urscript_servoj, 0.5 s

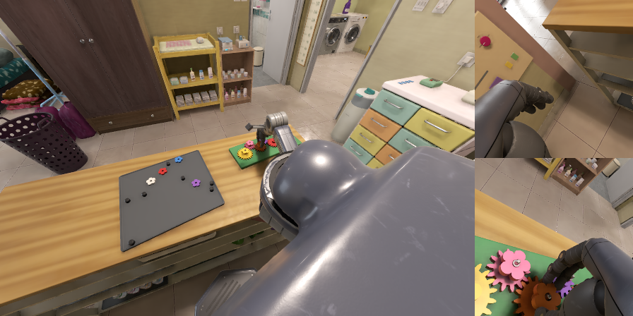R joints 91 42 -53 85 28 -73 10, 391 -613 858, 0 0 -100, 72 -69 0, 27, tips 16 23 125, 24 64 126, 6 65 125, -10 43 56, -22 42 51. L joints 106 4 -61 127 12 -92 -10, 331 410 875, 0 0 -100, -87 -50 0, 96, tips 15 12 123, 21 -106 124, 4 -106 125, -13 -107 122, -28 -104 102. Torso joints 560. Base. Head -50 48. Camera 83 -61 1420, 43 -51 -74, -76 -65 0
servoj([1.5923, 0.7325, -0.9248, 1.4842, 0.4912, -1.2761, 0.1724]) # right
rq_move(182) # right
set_thumb([0.016, 0.023, 0.125]) # right
set_index([0.024, 0.064, 0.126]) # right
set_middle([0.006, 0.065, 0.125]) # right
set_ring([-0.010, 0.043, 0.056]) # right
set_little([-0.022, 0.042, 0.051]) # right
servoj([1.8563, 0.0699, -1.0636, 2.2087, 0.2068, -1.6059, -0.1742]) # left
rq_move(0) # left
set_thumb([0.015, 0.012, 0.123]) # left
set_index([0.021, -0.106, 0.124]) # left
set_middle([0.004, -0.106, 0.125]) # left
set_ring([-0.013, -0.107, 0.122]) # left
set_little([-0.028, -0.104, 0.102]) # left
set_torso([0.560])
set_base([0.000, 0.000, 0.0000])
set_head([-0.8651, 0.8346])

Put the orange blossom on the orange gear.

servoj([1.5907, 0.7224, -0.9275, 1.4772, 0.4825, -1.2635, 0.1702]) # right
rq_move(218) # right
set_index([0.024, 0.064, 0.125]) # right
set_little([-0.021, 0.041, 0.051]) # right
servoj([1.8550, 0.0710, -1.0644, 2.2082, 0.2061, -1.6057, -0.1723]) # left
